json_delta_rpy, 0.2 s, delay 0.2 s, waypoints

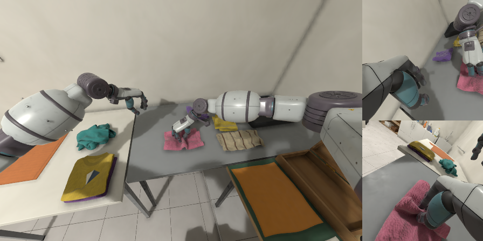R 688 -95 825, 1 3 -100, -1 100 3, 4, tips 21 39 153, 30 62 155, 5 64 155. L 788 116 1007, 14 -12 -98, -69 70 -18, 25, tips 21 -36 153, 30 -81 155, 6 -81 154. Base. Head -10 42. Camera 212 -14 1415, 73 -13 -67, -17 -98 0

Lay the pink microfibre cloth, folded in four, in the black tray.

{"right": {"position": {"x": -0.2, "y": 0.5, "z": -4.1}, "rotation": {"roll": 0.2, "pitch": 0.1, "yaw": 0.0}, "grip": 0.00, "thumb": {"thumb_x": 4.0, "thumb_y": 38.0, "thumb_z": -15.0}, "index": {"index_x": -1.8, "index_y": -23.6, "index_z": -11.6}, "middle": {"middle_x": 1.8, "middle_y": -13.0, "middle_z": -6.2}}, "left": {"position": {"x": 0.6, "y": -0.2, "z": -0.7}, "grip": 0.20, "thumb": {"thumb_x": 0.3, "thumb_y": 0.6, "thumb_z": -0.3}, "index": {"index_x": 0.0, "index_y": 0.2, "index_z": 0.0}, "middle": {"middle_x": 0.0, "middle_y": 0.2, "middle_z": -0.1}}, "base": {"forward": -0.1, "left": 0.0, "turn_left": 0.0}, "head": {"pan": -0.1, "tilt": 0.0}}
